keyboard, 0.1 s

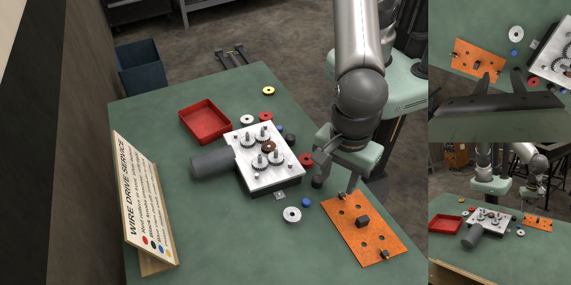R 192 552 400, 0 100 -1, -73 0 69, 46. Camera 648, -8 71 70, 99 12 0

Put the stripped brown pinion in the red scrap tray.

> a15 r5 w17 q6
